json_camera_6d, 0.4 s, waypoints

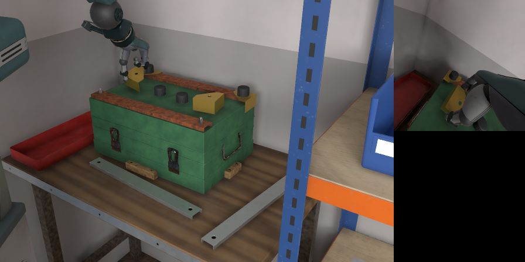R -176 -164 1240, -11 81 58, 64 -39 67, 33, tips 16 14 125, 15 80 125, 6 44 69. Base. Camera 634, -1 -89 -46
{"arm": {"position": [-0.176, -0.164, 1.240], "rotation": [-0.764, -0.437, 0.475, 0.636, -0.389, 0.666], "gripper": 0.033, "thumb": [0.016, 0.014, 0.125], "index": [0.015, 0.080, 0.125], "middle": [0.006, 0.044, 0.069]}, "base": [0.000, 0.000, 0.000]}

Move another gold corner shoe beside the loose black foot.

{"arm": {"position": [-0.176, -0.159, 1.242], "rotation": [-0.767, -0.437, 0.469, 0.632, -0.389, 0.670], "gripper": 0.031, "thumb": [0.016, 0.015, 0.125], "index": [0.016, 0.078, 0.125], "middle": [0.006, 0.043, 0.072]}, "base": [0.000, 0.000, 0.000]}
